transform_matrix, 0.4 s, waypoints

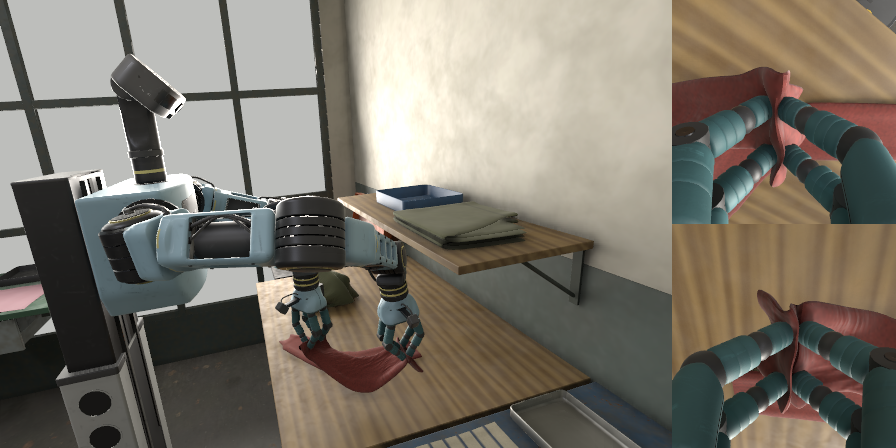R 531 -181 109, 14 -1 -99, -99 0 -14, 1, tips 19 -1 129, 19 16 129, -19 12 129, -19 -5 127. L 345 -60 110, 0 -1 -100, -54 84 -1, 0, tips 18 2 131, 19 -14 132, -19 -12 132, -19 5 132. Base. Camera 231 -821 589, 24 94 -25, 96 -27 -8
right matrix: -0.002 -0.990 0.140 0.531 -1.000 0.001 -0.010 -0.181 0.010 -0.140 -0.990 0.109; gripper: 0.001; thumb: 0.019 -0.001 0.129; index: 0.019 0.016 0.129; middle: -0.019 0.012 0.129; ring: -0.019 -0.005 0.127
left matrix: -0.841 -0.541 0.000 0.345 -0.541 0.841 -0.008 -0.060 0.005 -0.006 -1.000 0.110; gripper: 0.000; thumb: 0.018 0.002 0.131; index: 0.019 -0.014 0.132; middle: -0.019 -0.012 0.132; ring: -0.019 0.005 0.132
base: 0.000 0.000 0.000

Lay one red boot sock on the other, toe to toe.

right matrix: -0.002 -0.990 0.144 0.523 -1.000 0.002 -0.001 -0.086 0.001 -0.144 -0.990 0.120; gripper: 0.000; thumb: 0.019 0.015 0.118; index: 0.019 -0.012 0.114; middle: -0.019 -0.013 0.115; ring: -0.019 0.017 0.114
left matrix: -0.841 -0.542 -0.003 0.337 -0.542 0.841 -0.005 0.032 0.005 -0.003 -1.000 0.119; thumb: 0.018 -0.020 0.117; index: 0.019 0.023 0.110; middle: -0.019 0.024 0.109; ring: -0.019 -0.027 0.108
